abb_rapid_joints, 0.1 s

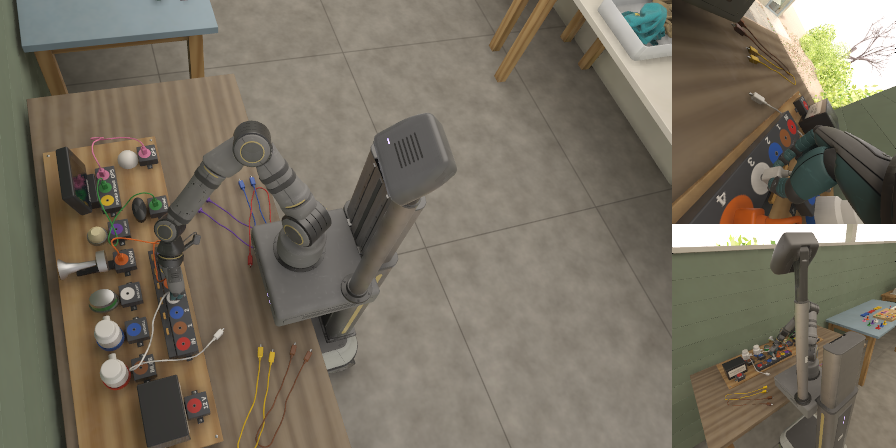R joints 57 38 49 121 20 34 -126, 421 31 69, 21 0 -98, -1 100 0, 3, tips 11 27 104, 16 48 106, 6 38 52. Torso joints 579. Base. Camera 415 608 1556, -29 -40 -87, -94 31 17
MoveAbsJ [57.3,38.2,49.1,120.7,20.1,33.6,-126.5], vmax, fine, tool0;
g_MoveTo 3.4;
Set_thumb [10.8,27.1,104.0];
Set_index [16.1,48.4,105.8];
Set_middle [5.6,37.9,52.4];
Set_torso [579.0];
Set_base [0.0,0.0,0.0];

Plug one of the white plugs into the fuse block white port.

MoveAbsJ [57.1,38.3,48.8,120.7,20.0,33.6,-126.3], vmax, fine, tool0;
g_MoveTo 0.0;
Set_thumb [14.5,43.0,99.0];
Set_index [16.3,30.7,98.4];
Set_base [0.0,0.1,0.0];
